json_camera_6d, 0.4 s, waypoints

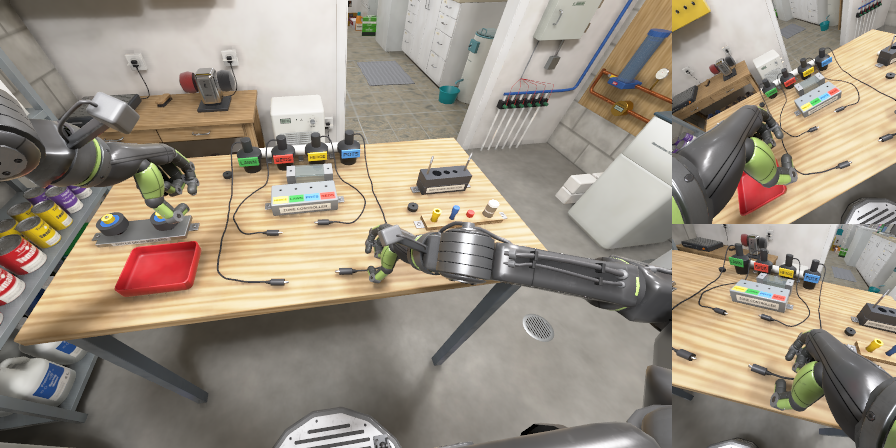R 64 79 551, -47 61 64, -3 -74 67, 19, tips 17 23 107, 17 70 107, 6 43 74, -10 40 66, -21 39 60. L -229 -32 428, 29 64 71, 5 73 -68, 15, tips 17 -25 106, 18 -65 106, 6 -44 74, -10 -40 66, -21 -39 60. Base. Camera 503, 0 -67 -74
{"right": {"position": [0.064, 0.079, 0.551], "rotation": [-0.881, -0.295, -0.369, -0.034, -0.739, 0.673], "gripper": 0.019, "thumb": [0.017, 0.023, 0.107], "index": [0.017, 0.070, 0.107], "middle": [0.006, 0.043, 0.074], "ring": [-0.010, 0.040, 0.066], "little": [-0.021, 0.039, 0.060]}, "left": {"position": [-0.229, -0.032, 0.428], "rotation": [0.954, -0.234, -0.186, 0.048, 0.735, -0.677], "gripper": 0.015, "thumb": [0.017, -0.025, 0.106], "index": [0.018, -0.065, 0.106], "middle": [0.006, -0.044, 0.074], "ring": [-0.010, -0.040, 0.066], "little": [-0.021, -0.039, 0.060]}, "base": [0.000, 0.000, 0.000]}

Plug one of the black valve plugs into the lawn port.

{"right": {"position": [0.064, 0.079, 0.551], "rotation": [-0.881, -0.295, -0.369, -0.034, -0.739, 0.673], "gripper": 0.007, "thumb": [0.017, 0.029, 0.105], "index": [0.018, 0.064, 0.106], "middle": [0.006, 0.043, 0.074], "ring": [-0.010, 0.040, 0.065], "little": [-0.021, 0.039, 0.059]}, "left": {"position": [-0.191, 0.041, 0.480], "rotation": [0.916, -0.285, -0.283, 0.020, 0.737, -0.676], "gripper": 0.000, "thumb": [0.017, -0.032, 0.104], "index": [0.018, -0.060, 0.104], "middle": [0.006, -0.043, 0.072], "ring": [-0.010, -0.040, 0.064], "little": [-0.021, -0.039, 0.058]}, "base": [0.000, 0.000, 0.000]}
